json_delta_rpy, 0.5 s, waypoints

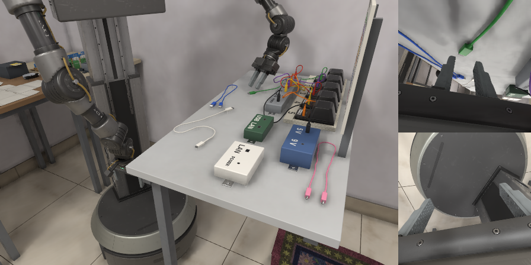R 130 -71 506, -20 6 -98, -76 -64 11, 110. L 225 529 840, 4 -64 -77, 100 7 0, 31. Base. Camera 1084 -253 1239, -76 43 -48, 51 86 -4

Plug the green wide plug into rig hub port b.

{"right": {"position": {"x": 0.2, "y": 0.0, "z": 0.1}}, "left": {"position": {"x": -1.8, "y": -1.6, "z": -24.0}, "rotation": {"roll": 0.0, "pitch": 0.0, "yaw": -1.0}}, "base": {"forward": 0.0, "left": 0.1, "turn_left": 0.0}}
